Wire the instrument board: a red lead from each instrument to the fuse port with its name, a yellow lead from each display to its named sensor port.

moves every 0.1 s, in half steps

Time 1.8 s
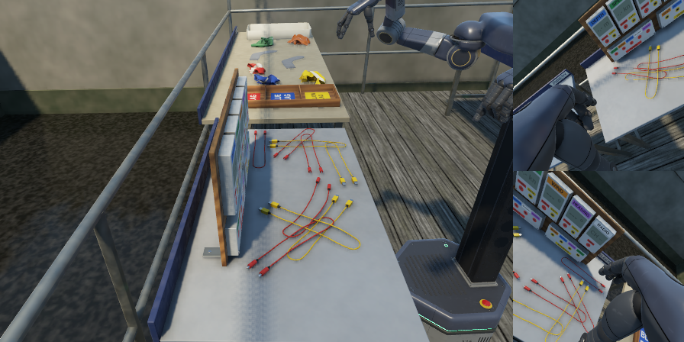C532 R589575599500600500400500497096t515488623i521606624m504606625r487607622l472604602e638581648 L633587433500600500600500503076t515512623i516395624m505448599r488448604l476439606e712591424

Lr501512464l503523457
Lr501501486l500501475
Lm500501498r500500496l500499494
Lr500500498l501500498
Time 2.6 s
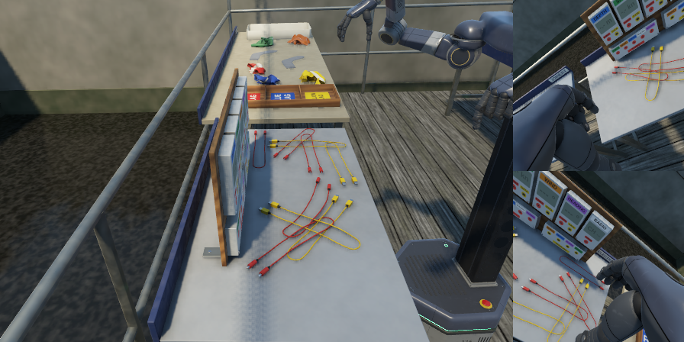C532 R589580604499600496400499503080t515499625i521594626m504595625r488595622l472596606e641583652 L629593435500600505600500509052t515501625i515412626m506457574r490460566l478461560e712593424

R503566569481524503500t500511500i500489500m500488500r500488500l501493503e547562557 L458578521518476503500t500490500i500510500
R506572577480526502500t500512500i500489500m500488500r500488500l501486503e551584554 L453588523519472506500t500489500i500512500
R507576579479528504500t500513500i500489500m500488500r500488500l500481502 L451592523519472506500t500488500i500511500
R510576578480528507500t500511500i500489500m500488500r500488500 L452592521518472508500t500490500i500505500
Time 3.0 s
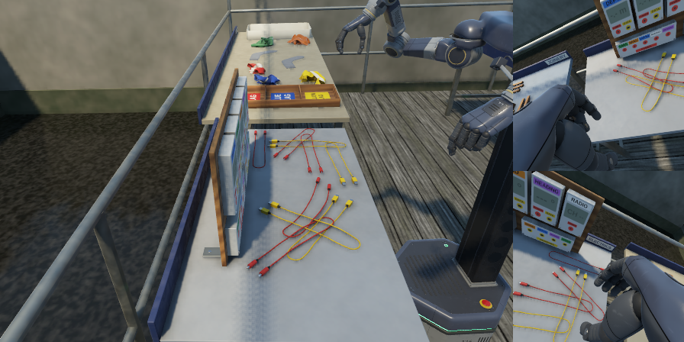C532 R590596620494598481403499523051t515514625i521580626m504580625r488580622l472579609e652600664 L618612440494598519595500530032t515488625i515425626m506457574r490460566l478461560e710606424

R513574577480528507500t500510500i500488500m500488500r500488500l500488500 L454592522518472510500t500490500i500506500
R517574577480528507500t500509500i500489500m500490500r500493500l500494500e574592521 L454594522518472510500t500495500i500501500e492568514
R519576578481528509500t500508500i500494500m500495500r500495500l500496500 L454594522518472510500t500491498i501514497m500500499r500500499l501500499e492568518
R520578576483528510500t500503500i500497500m500497500r500497500 L454592522517472512500t500499500i500502500m500499500r501500500e490572524
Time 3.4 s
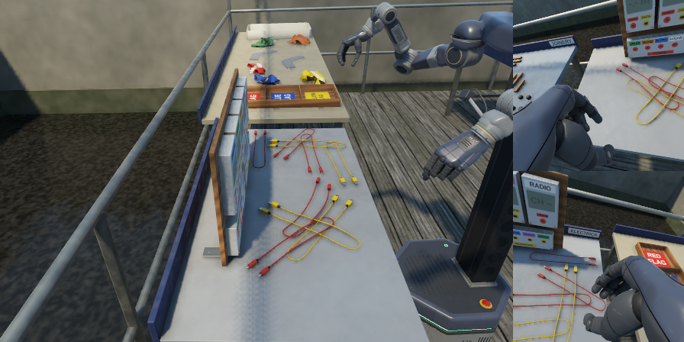C532 R593613636483593469410498544029t515525625i521568626m504569625r488570622l472571609e669621669 L607633445482594530587501549018t515478624i516433624m506457574r490460566l479461560e708621427

R521578572483528510500t500501499i500497499r500497500 L453592523516472513500t501492499i501508499m500500499r500500499e488576532
R522578570482528512500t501511497i500493498m500496499 L454594522516470513500t502476493i503521493m500500497r500499498l500499498e488580538
R524578571483528514500t500501500i500499500m500499500 L454596522516470513500t499500500i500496500m500500501r500500501l500500501e488582547
R525578569485528515500t500499501i500502501 L454596522515472515500t499508502i498489502r500500501l500500501e487582555
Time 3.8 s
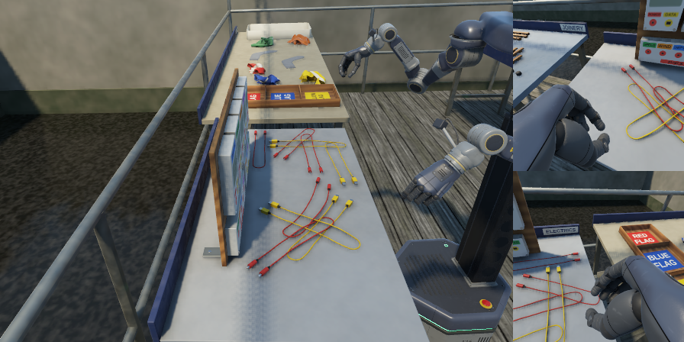C532 R596630652466586462422497562021t515529624i521565625m504566625r488568622l472570609e686642662 L596654450465587536574502567006t516468622i517439623m506457573r490460565l479461559e706638436

R524576565486526513500m500502500 L454594522513472516500m500500502e488582564
R522568555488524512500m500501500 L454594522511470515500i499495501e488580573
R517554546491520511500 L454594522511472515500e487574581
R511532526495512507500 L459588519510474517500e489566582
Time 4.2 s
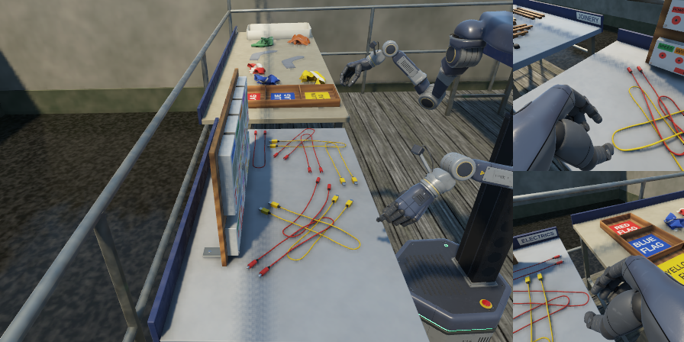C532 R600643663452579461433496574026t515526624i521567626m504567625r488568622l472570609e697657648 L584674455448578535559503581020t515478625i515429625m506456574r490460566l479461560e703655451

R505510509 L466576518507478514500
L481544509503486508500
L495514502
hold
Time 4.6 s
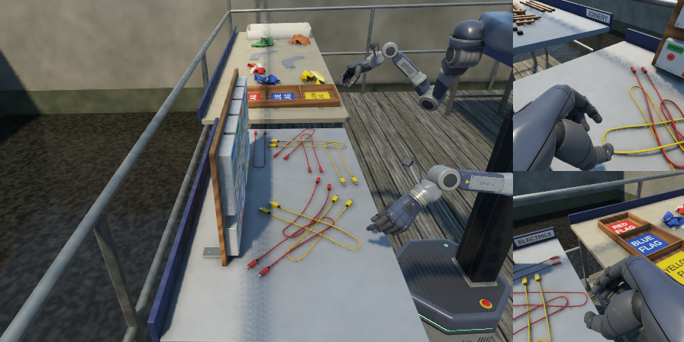C532 R600644663452579461434496575026t515526624i521567626m504567625r488568622l472570609e698658647 L580682457441574532551504586020t515478625i515429625m506456574r490460566l479461560e701662462

hold
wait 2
R503498499 L503498497
hold
hold
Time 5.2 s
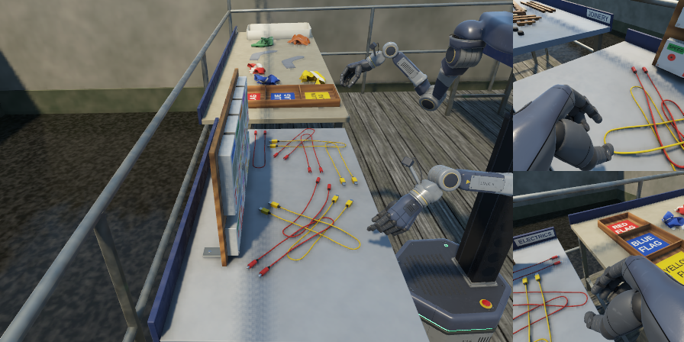C532 R600643663452579461434496575026t515526624i521567626m504567625r488568622l472570609e698658647 L580682457441575532551504586020t515478625i515429625m506456574r490460566l479461560e702662462

hold
B502499500
B509494498
B519486496
